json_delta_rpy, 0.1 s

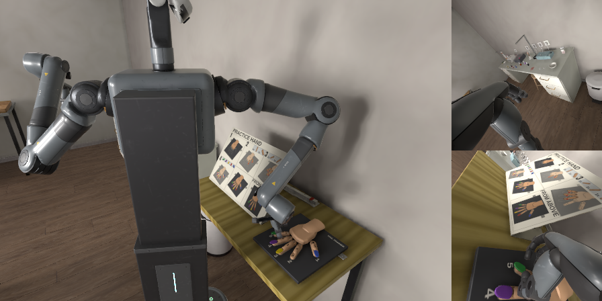R -1 -386 33, 0 -19 -98, 98 -19 4, 12, tips 17 27 108, 26 66 109, 6 44 75, -13 40 67. L 374 450 440, 0 0 -100, -100 0 0, 96, tips 17 13 122, 29 -106 123, 6 -107 125, -18 -107 121. Base. Camera -716 -105 716, 91 -9 -42, -10 -99 0

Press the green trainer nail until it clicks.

{"right": {"position": {"x": 4.2, "y": -0.3, "z": 1.0}, "rotation": {"roll": 2.1, "pitch": -2.3, "yaw": 0.2}}}
